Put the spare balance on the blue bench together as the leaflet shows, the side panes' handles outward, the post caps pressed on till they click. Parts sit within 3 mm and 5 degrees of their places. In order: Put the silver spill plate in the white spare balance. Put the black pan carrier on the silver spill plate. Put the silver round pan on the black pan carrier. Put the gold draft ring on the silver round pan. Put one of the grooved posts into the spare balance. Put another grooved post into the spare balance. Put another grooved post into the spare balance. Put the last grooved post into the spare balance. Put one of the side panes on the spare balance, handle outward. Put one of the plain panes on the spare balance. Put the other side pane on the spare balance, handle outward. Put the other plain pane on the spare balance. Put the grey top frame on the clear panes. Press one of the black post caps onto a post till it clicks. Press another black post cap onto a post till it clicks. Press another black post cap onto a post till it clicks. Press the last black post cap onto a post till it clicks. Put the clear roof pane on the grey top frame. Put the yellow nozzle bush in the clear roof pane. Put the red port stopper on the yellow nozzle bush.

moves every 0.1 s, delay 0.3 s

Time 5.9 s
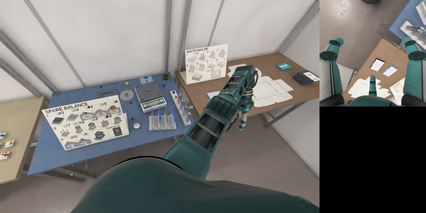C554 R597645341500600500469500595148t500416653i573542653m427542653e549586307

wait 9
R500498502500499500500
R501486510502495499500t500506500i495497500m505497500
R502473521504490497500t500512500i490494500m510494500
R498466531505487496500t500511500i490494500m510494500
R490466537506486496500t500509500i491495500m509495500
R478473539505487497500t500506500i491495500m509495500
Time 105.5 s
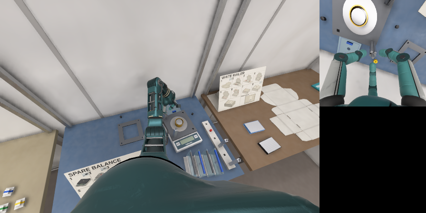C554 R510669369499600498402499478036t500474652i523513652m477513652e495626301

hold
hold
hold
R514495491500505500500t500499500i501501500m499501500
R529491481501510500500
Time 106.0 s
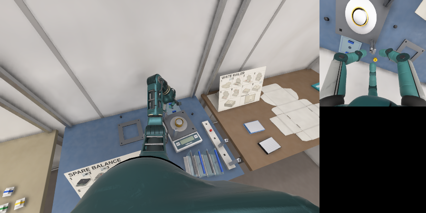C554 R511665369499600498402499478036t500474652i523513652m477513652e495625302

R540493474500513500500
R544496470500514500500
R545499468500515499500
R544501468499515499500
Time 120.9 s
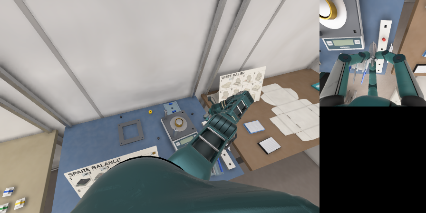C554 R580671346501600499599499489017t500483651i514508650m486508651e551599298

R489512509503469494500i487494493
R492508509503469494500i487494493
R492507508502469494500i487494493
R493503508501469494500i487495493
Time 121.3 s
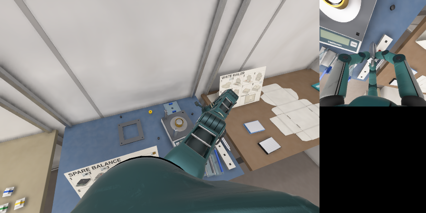C554 R574678350509599507595490529017t500483651i514508650m486508651e545602302

R494501507500469495500i487495493
R495498507499469496500i487495493
R495495508498469496500i487495494
R495491508497469496500i488495494
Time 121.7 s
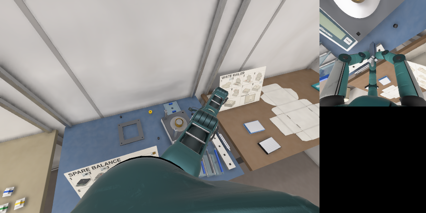C554 R571680354512598516567480572017t500483651i514508650m486508651e540603305

R494489508496468496500i487495494
R493486508495469497500i487495493
R491485509494469497500i487495493m514491491
R490484510493469498500i487495494m514491491
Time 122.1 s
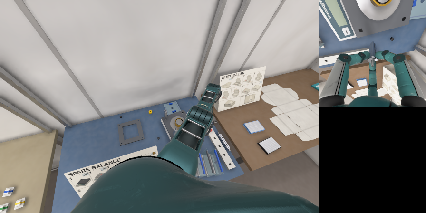C554 R569678358509598518527480594017t500483651i514508650m486508651e536602309

R489484510493469499500i487495494m514491491
R489485512494469499500i487495494m514491492
R487489512494469499500i487495493m514491491
R487491514495469500500i487495493m514491491
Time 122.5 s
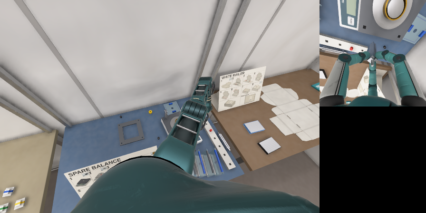C554 R565672362505599512480489597017t500483651i514508650m486508651e531599313

R487494515496468500500i487495493m514491491
R487497517497468500500i487495494m514491492
R487499518497469499500i487495494m514491492
R487499520498469499500i487495494m514491492
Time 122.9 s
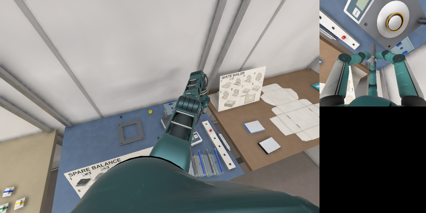C554 R560668366502600506444496582016t500483651i514508650m486508651e525596317

R488500520499468499500i487495493m514490491
R489500521499468499500i487495493m514490491
R488501521499468500500i487495493m514490491
R488500520499469500500i487495493m514490491
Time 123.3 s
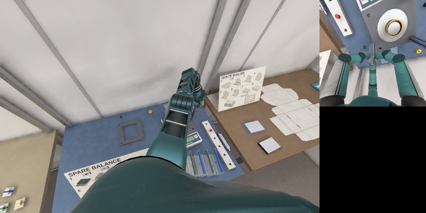C554 R554667374500600502409500543017t500483651i514508651m486508651e520596319

R488501518499469500500i487495493m514490491
R487500515499468500500i487495493m514490491
R487500510499468500500i487495493m514490491
R487501503501468500500i487495493m514490491
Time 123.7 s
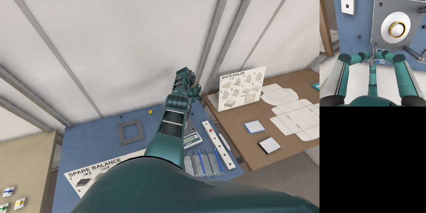C554 R549667383500600499400500497016t500483651i514508650m486508651e516597320

R488502497502470500500i487495493m514490491
R491509494502477500500i487495493m514490491
R495515496502485500500i487496493m514490491
R498512498501493500500i487496493m514490491
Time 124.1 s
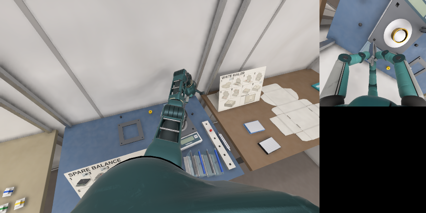C554 R543667386501600499413500451016t500483651i514508650m486508651e513607315

Rt499509496i487496494m514490491
R500500501t499509496i487496494m514490491
R500500499500500501500t499509496i487496494m514490491
Rt499509495i487496493m514490491
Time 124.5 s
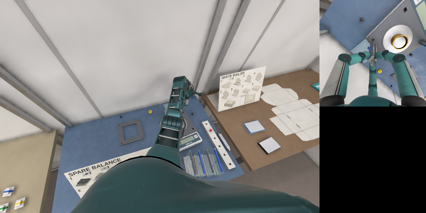C554 R541672385501600501423502436016t500483651i514508650m486508651e512616309

Rt499509495i487496493m514490491
Rt499509496i487496494m514490491
Rt499509496i487496494m514490491
R501500500t499509496i487496494m514490491
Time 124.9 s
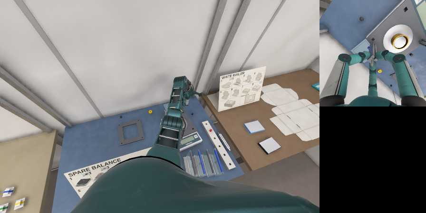C554 R541672385501600501423501436017t500483651i514508650m486508651e512616308

R505502498500500499500t499509496i487496494m514490491
R510503496500500498500t499509496i487496494m514490491
R508503496t499509496i487496494m514490491
R503503498t499509496i487496494m514490491
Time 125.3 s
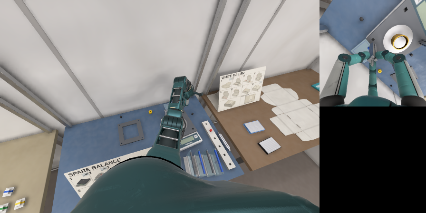C554 R542672385501600501423501436017t500483651i514508650m486508651e512616308

R500503500t499509496i487496494m514490491
R499503500t499509496i487496494m514490491
R499502500t499509496i487496494m514490491
Rt499509496i487496494m514489491
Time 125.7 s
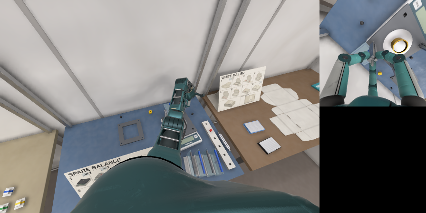C554 R544674383502600501423502436017t500483651i514508650m486508651e513617308

Rt499509496i487496494m514489491
Rt499509496i487496494m514489491
R500500500t499509496i487496494m514489491
R500506500t499509496i488496494m514489491
R500511500t499509496i488496494m514489491
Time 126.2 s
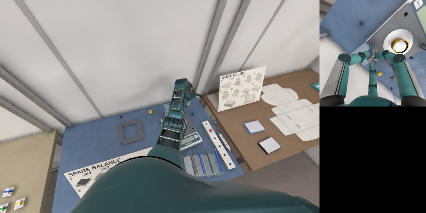C554 R544675383502600501423502436017t500483651i514508650m486508651e513617307

R500509500t499509496i488496494m514489491
Rt499509496i488496494m514489491
Rt499509496i488496494m514489491
Rt499509496i488496494m514489491
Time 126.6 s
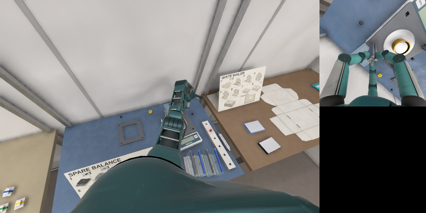C554 R544678383502600501424502436017t500483651i514508650m486508651e513617308

Rt499507497i491497496m511492494
R500500500t500502499i497499499m504497498
Rt500499500i501500500m499500500
Rt500499500i501501500
Rt500498500i501501500m499501500
Rt500498500i502501500m498501500
Rt500496500i503502500m497502500
Rt500497500
Rt500497500i503502500m497502500
Rt500497501i504502501m497502501
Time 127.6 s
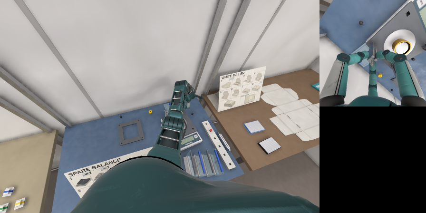C554 R544678384502600501423503436022t500480651i516509651m483510651e513617308

R500498500t500497501m497502501
R500488500i503502501
R500477500i502501501m498501501
R500473500
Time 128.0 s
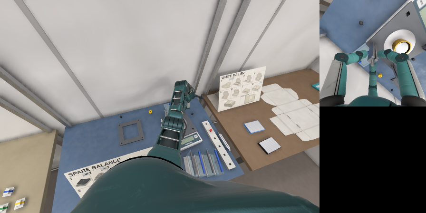C554 R544678384502600501423503436029t500477651i519511651m480511651e513617308

R499476500
R500485500
R500495500
hold
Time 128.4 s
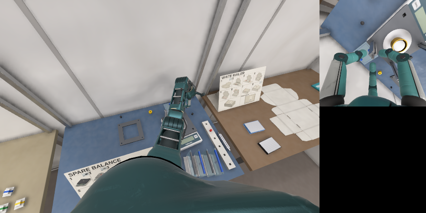C554 R544670384502600501423503436035t500474652i523513652m478513652e513617308

hold
hold
R488496500505500499500t500502500i498499500m503498500
R476494500510499498500t500504500i496498500m505497500
R467503495513498498500
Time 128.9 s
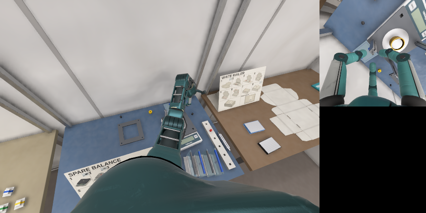C554 R544667383502600501423503436036t500474652i523513652m477513653e513617308

R464512490513498498500t500504501i496498500m505497500
R469516489511499498500t500504501i496498500m505497500
R478513491508499499500t500505500i496498500m505497500
R489508496t500506500i496498500m505497500
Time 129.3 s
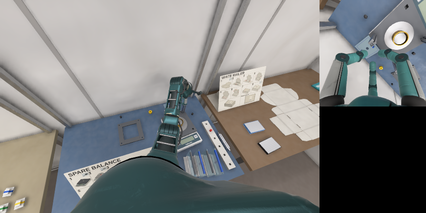C554 R536666383504599513425512435028t500478652i520511652m481511653e508625301

Rt500506500i496498500m505497500
R500501501500500500500t500505500i496497500m505497500
R500500500t500506500i496497500m505497500
Rt500506500i495497500m505497500
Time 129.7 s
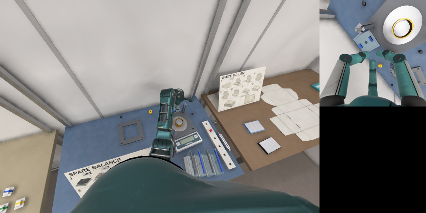C554 R526671380506597525426521436017t500483653i516509652m487508653e502634291

Rt500506500i495497500m505497500 B496500498
Rt500505500i495497500 B488500495
Rt500504499i495497500m503498499 B477500490
Rt500504498i497498498m505497497 B467501484
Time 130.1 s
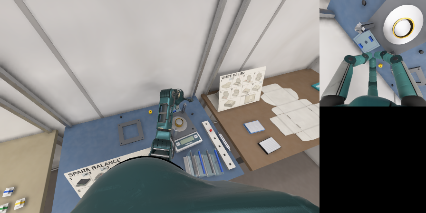C554 R526671380506597525426521436006t500490653i512507653m492505653e502634290

Rt500506497i495497497m507496496 B457501478
B449501476
R502498497t500507497i494497497m507496496 B442502475
B437502472
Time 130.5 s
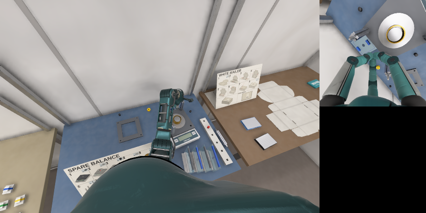C554 R526672379506597525426521436000t500492654i508504654m493504654e503634289

R500500499t500506497 B434502472
B431502472
Rt500505497 B431502471
B432502472
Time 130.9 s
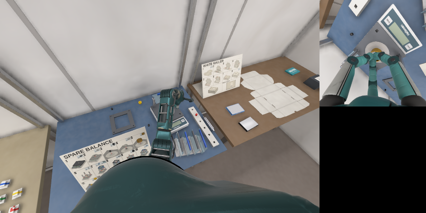C554 R527671380506597525426521436000t500493654i507504653m493504654e502634290

Ri495497497m506496496 B435502474
B439502476
B445502478
Rt500505497 B453502482
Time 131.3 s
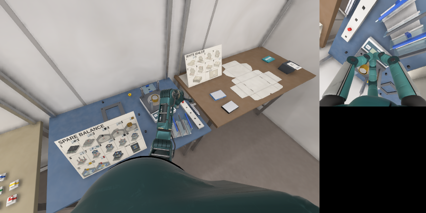C554 R526671380506597525426521436000t500493653i507504653m494504654e502634291

R498501502 B462501486
Rm506497496 B471501491
B481501494
Rt500504498m505497497
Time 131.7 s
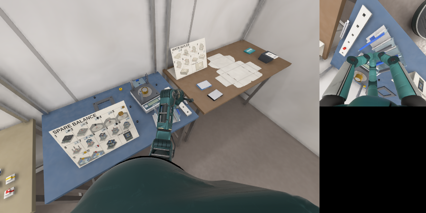C554 R526671380506597526426521436000t500493653i507504653m493504654e502634291

B503501499
B513501496
B524500490
B534500485
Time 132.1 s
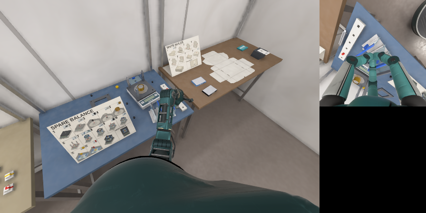C554 R526671381506596526426521436000t500493653i507504653m493504653e502634292

B542500482
B550500479
R500501502 B557499475
Rm505497497 B562499474
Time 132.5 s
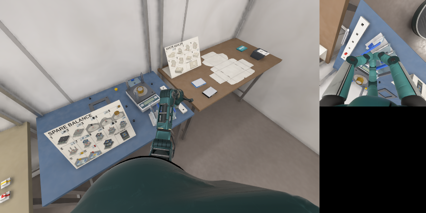C554 R526671381506596526426521436000t500493653i507504653m493504653e502634291

B566499474
B569498473
B570498471
B570498473
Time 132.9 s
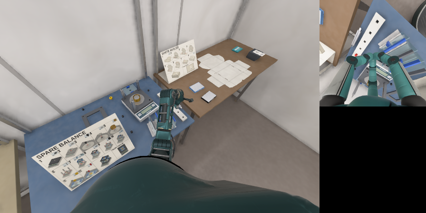C554 R526671380506597525426521436000t500493653i507504653m493504653e502634291

R501500500 B568498474
Rt500503497 B564498475
B559498478
B552499481
